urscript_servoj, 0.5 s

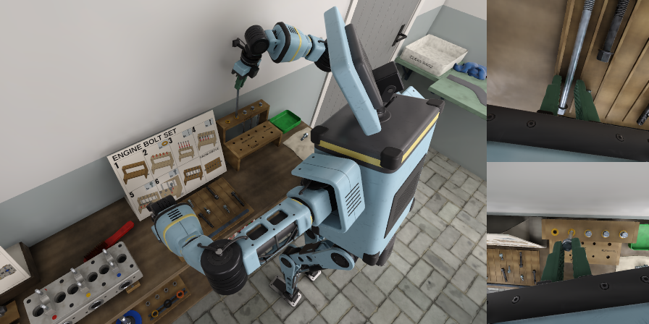R joints 127 -2 -85 61 93 -93 55, 557 56 355, 27 5 -96, 15 -99 -1, 13. L joints 78 88 -82 97 86 -68 4, 365 563 23, 1 0 -100, -10 -99 0, 21. Torso joints 473. Base. Camera -86 753 1002, 42 -50 -76, -71 -70 7
servoj([2.2236, -0.0283, -1.4875, 1.0624, 1.6206, -1.6297, 0.9596]) # right
rq_move(225) # right
servoj([1.3557, 1.5302, -1.4285, 1.6900, 1.5061, -1.1905, 0.0673]) # left
rq_move(207) # left
set_torso([0.473])
set_base([0.000, 0.000, 0.0000])

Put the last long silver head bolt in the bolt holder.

servoj([2.1835, -0.0099, -1.5000, 1.1158, 1.5927, -1.6002, 0.9909]) # right
rq_move(255) # right
rq_move(250) # left
